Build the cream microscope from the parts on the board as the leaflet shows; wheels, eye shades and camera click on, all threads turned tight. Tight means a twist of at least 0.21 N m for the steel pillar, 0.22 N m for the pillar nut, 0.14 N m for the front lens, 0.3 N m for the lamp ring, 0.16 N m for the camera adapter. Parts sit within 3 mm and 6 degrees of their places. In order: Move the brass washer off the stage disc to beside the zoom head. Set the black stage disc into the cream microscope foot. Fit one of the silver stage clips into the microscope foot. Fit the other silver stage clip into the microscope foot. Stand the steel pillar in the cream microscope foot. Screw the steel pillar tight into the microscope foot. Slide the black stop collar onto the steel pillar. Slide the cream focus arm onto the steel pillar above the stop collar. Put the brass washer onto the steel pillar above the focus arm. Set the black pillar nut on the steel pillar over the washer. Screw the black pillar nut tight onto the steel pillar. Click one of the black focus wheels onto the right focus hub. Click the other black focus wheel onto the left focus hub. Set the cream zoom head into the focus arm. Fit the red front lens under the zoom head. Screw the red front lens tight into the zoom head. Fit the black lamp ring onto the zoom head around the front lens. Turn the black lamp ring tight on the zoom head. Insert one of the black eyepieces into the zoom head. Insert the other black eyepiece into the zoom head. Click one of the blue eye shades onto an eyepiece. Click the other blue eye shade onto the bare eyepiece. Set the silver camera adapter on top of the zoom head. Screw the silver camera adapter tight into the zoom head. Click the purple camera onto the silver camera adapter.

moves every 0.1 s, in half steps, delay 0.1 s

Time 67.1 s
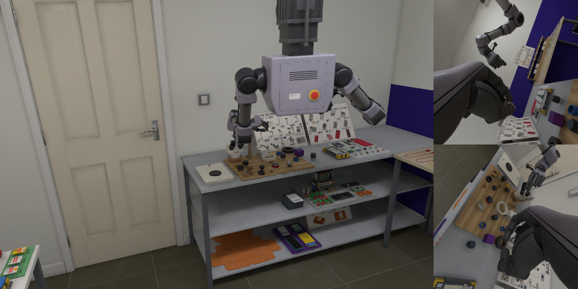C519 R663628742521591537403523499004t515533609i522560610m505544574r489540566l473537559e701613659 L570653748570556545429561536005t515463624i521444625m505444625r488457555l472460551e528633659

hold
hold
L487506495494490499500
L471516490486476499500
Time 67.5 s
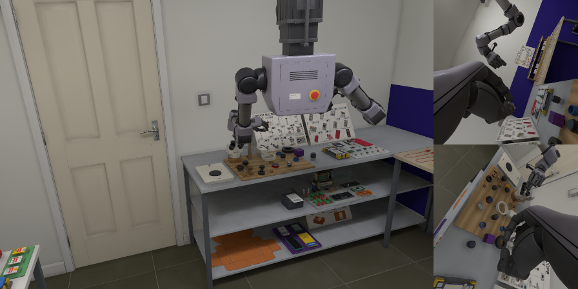C519 R663628742521591537403523499004t515533609i522560610m505544574r489540566l473537559e701613659 L570653748570556545429561535005t515464624i521444625m505444625r488457555l472460551e527634658

L453528482478462498500
L439534480470448496500
L431538478466442497500
L429538478466440497500
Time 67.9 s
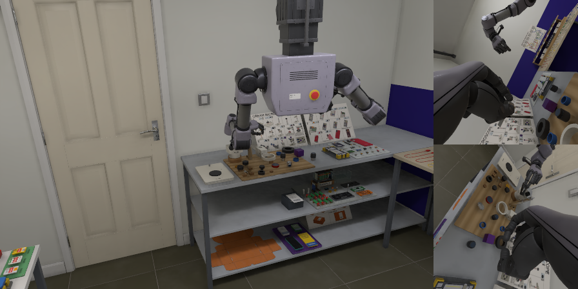C519 R663628742521591537403523499004t515533609i522560610m505544574r489540566l473537559e701613659 L559660745555564553425566499005t515464624i521444625m505444625r488457555l472460551e523639640

L429538479466440495500
L430538482466440495500
L430538482466440497500
L430538482468440498500
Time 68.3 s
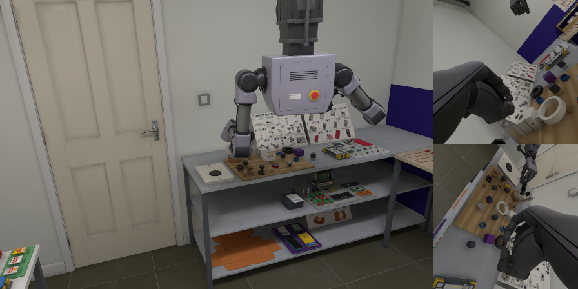C519 R663628742521591537403523499004t515533609i522560610m505544574r489540566l473537559e701613659 L542669740533577554438561451005t515464624i521444625m505444625r488457555l472460551e524641623

L428538483465438499500
L428538483465438499500
L427540485466438497500
L428542483466440497500
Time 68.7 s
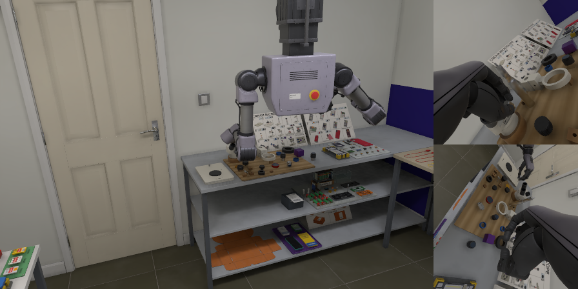C519 R663628742521591537403523499004t515533609i522560610m505544574r489540566l473537559e701613659 L526678736514590542471544415005t515464624i521444625m505444625r488457555l472460551e530642617

L427540485465440499500
L429538488464440499500
L427540487464440499500
L425542487465440499500
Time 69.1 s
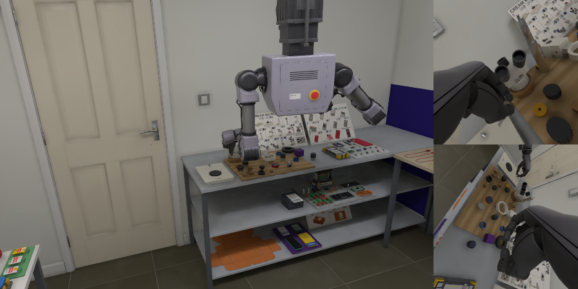C519 R663628742521591537403523499004t515533609i522560610m505544574r489540566l473537559e701613659 L510687732503598521513520403005t515464624i521444625m505444625r488457555l472460551e532642621

L435548489469446500500
L451550492475460501500
L472550496485476501500
L490540498
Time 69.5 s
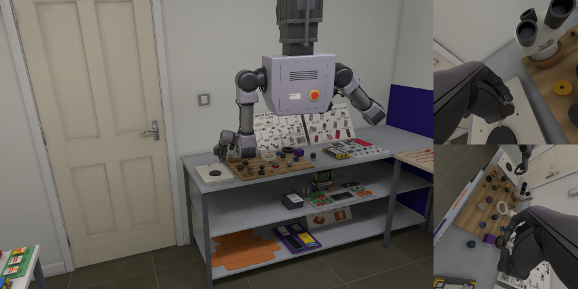C519 R663628742521591537403523499004t515533609i522560610m505544574r489540566l473537559e701613659 L497697728501600501545501411005t515464624i521444625m505444625r488457555l472460551e529641629

L500522498498498502500
L500508500
hold
hold
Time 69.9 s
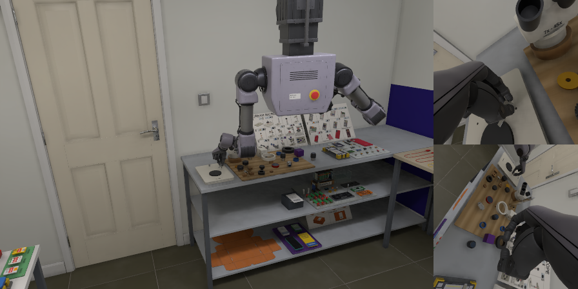C519 R663628742521591537403523499004t515533609i522560610m505544574r489540566l473537559e701613659 L496702728500600500547500412005t515464624i521444625m505444625r488457555l472460551e529641629

L500500500500502500500
L500504500500508500500
L500508502500514500500
L500512500500510500500
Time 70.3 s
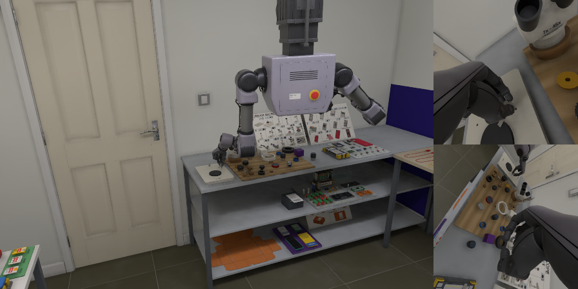C519 R663628742521591537403523499004t515533609i522560610m505544574r489540566l473537559e701613659 L496702728500600500543500410005t515464624i521444625m505444625r488457555l472460551e528641629

L500512500500504500500
L500512500
L500510500
L500510500
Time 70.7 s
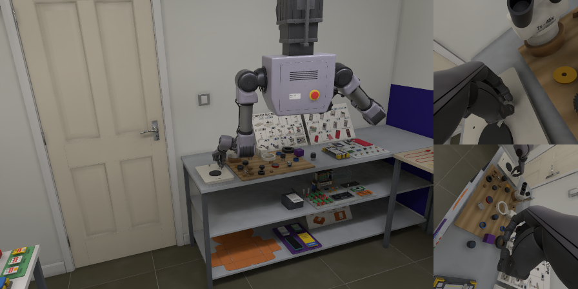C519 R663628742521591537403523499004t515533609i522560610m505544574r489540566l473537559e701613659 L496705728500600500540499409005t515464624i521444625m505444625r488457555l472460551e528641630

L500512500
L500510500
hold
hold
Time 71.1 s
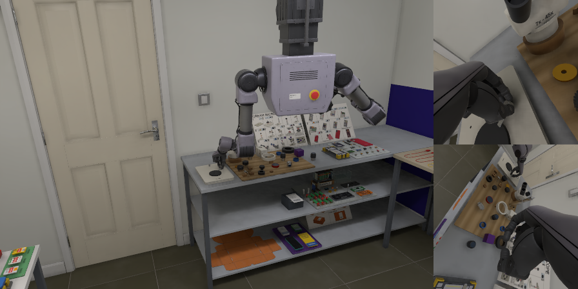C519 R663628742521591537403523499004t515533609i522560610m505544574r489540566l473537559e701613659 L496707728500600500540500409005t515464624i521444625m505444625r488457555l472460551e528641630

Lt501493498i500503499m500503499
Lt500499500i500501500m500501500
Lt500501500i500499500m500499500
hold
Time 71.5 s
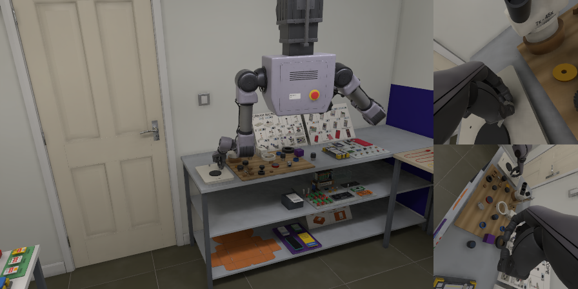C519 R663628742521591537403523499004t515533609i522560610m505544574r489540566l473537559e701613659 L496707728500600500540500409007t515466625i521444625m505443625r488457555l472460551e528641630

Lt500501500i500499500m500499500
Li500498500m500499500
Lt500504500i500495500m500495500
Lt500507500i501492500m500491500r500502504l500501503
Lt500505500r500501505l501502505
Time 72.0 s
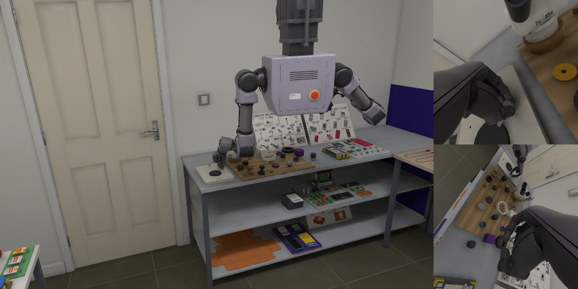C519 R663628742521591537403523499004t515533609i522560610m505544574r489540566l473537559e701613659 L496707728500600500540500409013t515468625i522440625m505440625r488457556l472460551e528641630

Lm500496500r500500507l501502506
Lr500501506l500501505
Lr500501505l500500504
hold
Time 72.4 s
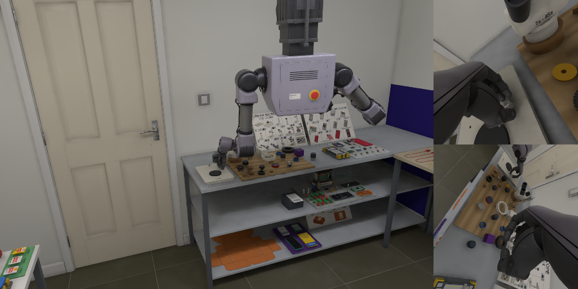C519 R663628742521591537403523499004t515533609i522560610m505544574r489540566l473537559e701613659 L496707728500600500540500409022t515472625i522435625m505434625r489459563l473462557e528641630

hold
Lr500500501
hold
L500494500
L500482500
L500470500
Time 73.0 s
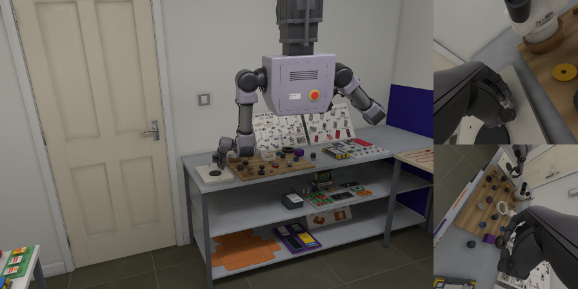C519 R663628742521591537403523499004t515533609i522560610m505544574r489540566l473537559e701613659 L496705728500600500540500409023t515472625i522435625m505434625r489460566l473462559e528641630

L500458500
L500454500
L500460500
L500472500
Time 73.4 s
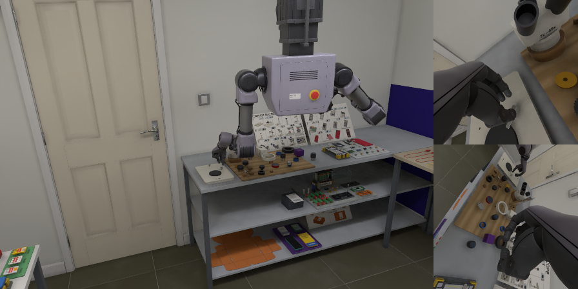C519 R663628742521591537403523499004t515533609i522560610m505544574r489540566l473537559e701613659 L496697728500600500540500409022t515472625i522435625m505434625r489460566l473462559e528641628

hold
hold
hold
L501488484
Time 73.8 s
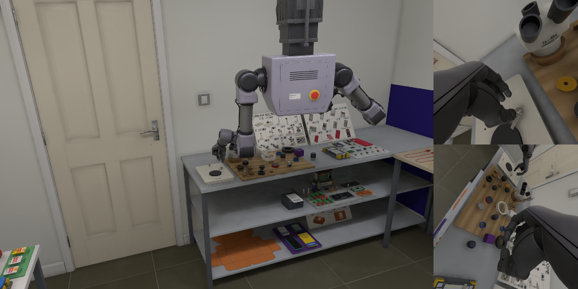C519 R663628742521591537403523499004t515533609i522560610m505544574r489540566l473537559e701613659 L496695728500600500540500409022t515472625i522435625m505434625r489460566l473462559e528641628

L502474462
L506460432
L509448414
L509454424
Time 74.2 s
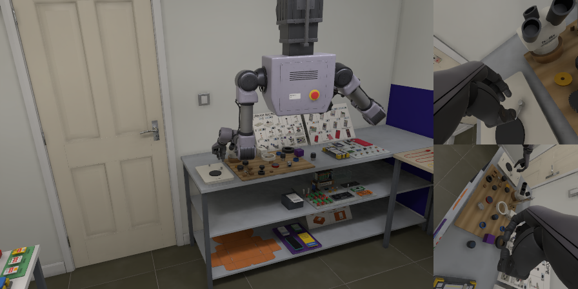C519 R663628742521591537403523499004t515533609i522560610m505544574r489540566l473537559e701613659 L497688718500600500541500409022t515472625i522435625m505434625r489460566l473462559e529641615

L506470452
L504486478
hold
L500500500
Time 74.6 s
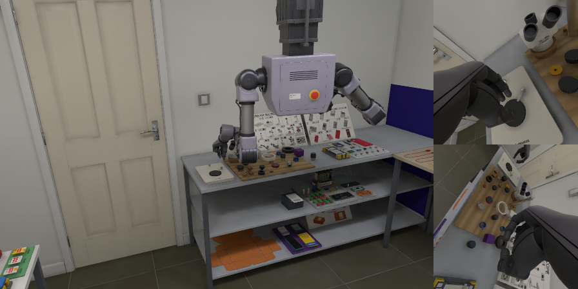C519 R663628742521591537403523499004t515533609i522560610m505544574r489540566l473537559e701613659 L499682709500600500540500409022t515472625i522435625m505434625r489460566l473462559e529641608

hold
hold
hold
R500496500 L500496500
R500484500e500484500 L500484500e502484500
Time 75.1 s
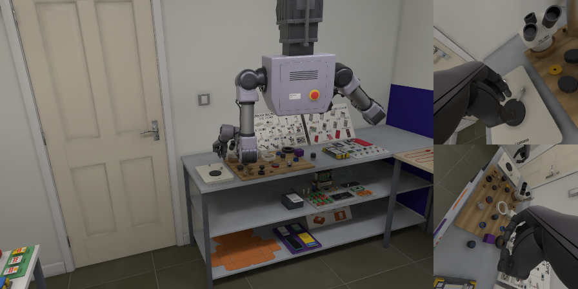C519 R663628742521591537403523499004t515533609i522560610m505544574r489540566l473537559e701613659 L499682709500600500540500409022t515472625i522435625m505434625r489460566l473462559e529641608

R500466500e500466500 L500466500e502466500
R500454500e502454500 L500454502e502456502
R500448500e504452503 L500448500e502458502
R500452500e504456503 L500452500e502460502
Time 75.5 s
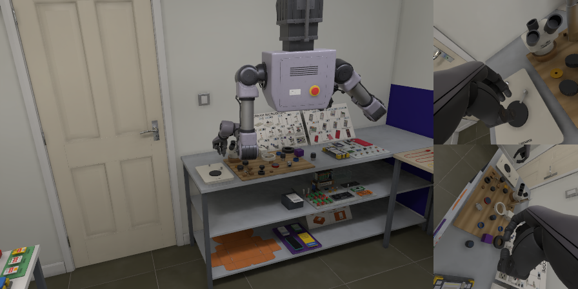C519 R663620742521591537403523499004t515533609i522560610m505544574r489540566l473537559e701604660 L499674709500600500540500409022t515472625i522435625m505434625r489460566l473462559e529633609

R500460500e500460500 L500460500e502460500
R500462500e498460500 L500460500e502458500
R500466500e496462497 L500466500e502458500
R500480500e495474495 L500480500e502466500
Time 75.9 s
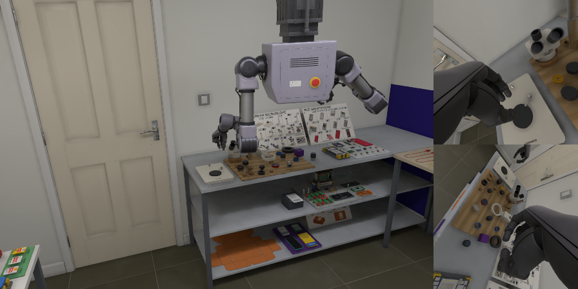C519 R663611742521591537403523499004t515533609i522560610m505544574r489540566l473537559e701595660 L499664709500600500540500409022t515472625i522435625m505434625r489460566l473462559e529624609

hold
hold
hold
hold
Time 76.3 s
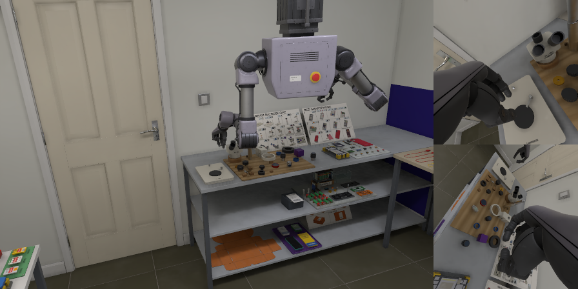C519 R663609742521591537403523499004t515533609i522560610m505544574r489540566l473537559e701594659 L499663709500600500540499409022t515472625i522435625m505434625r489460566l473462559e529622608

hold
B502499496
B507495483
B515490466
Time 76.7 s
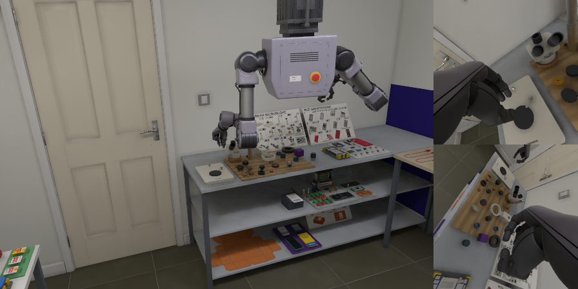C519 R666609741521591536403523501004t515533609i522560610m505544574r489540566l473537559e702594658 L501663711500600499539499408022t515472625i522435625m505434625r489460566l473462559e530621611

B521485451
B526481441
B528479435
B526480438
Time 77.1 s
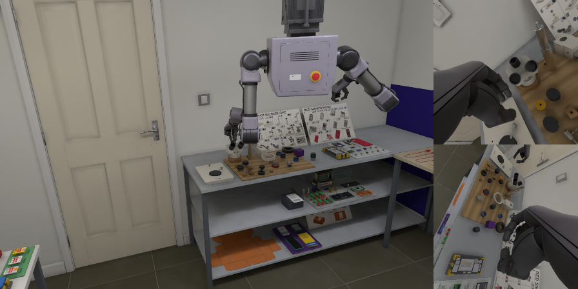C519 R693609738527591532404523517004t515533609i522560610m505544574r489540566l473537559e714593649 L525663736500600500522500403022t515472625i522435625m505434625r489460566l473462559e536622632

B523482445
B518487458
B511492473
hold
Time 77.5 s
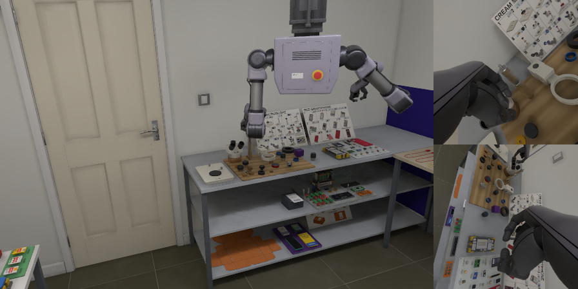C519 R713609731531591529407523530004t515533609i522560610m505544574r489540566l473537559e723593640 L547663752500600499509500400022t515472625i522435625m505434625r489460566l473462559e544622647

hold
hold
hold
hold
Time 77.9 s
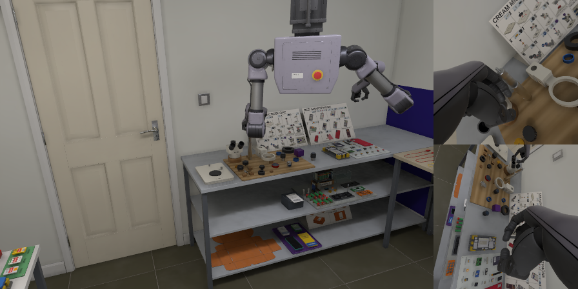C519 R713609731531591528407523530004t515533609i522560610m505544574r489540566l473537559e722593640 L547663752500600500509500400022t515472625i522435625m505434625r489460566l473462559e544622647

hold
Li500499501
Lt500506501i501492502m500506496
Lt500519502i502479503m500517483
Lt500532500i503469500m500520467
Lt501533497i503470497m500515458
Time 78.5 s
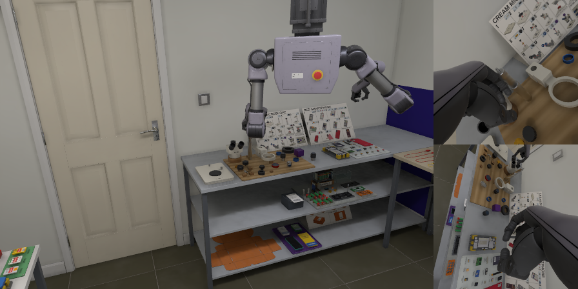C519 R713609731531591528407523530004t515533609i522560610m505544574r489540566l473537559e723594640 L547663752500600500509500400035t515483626i523420628m505446614r489460566l473462559e544621647

Lt501523496m500505468
Li501491498m500501483
Lm500500494
hold
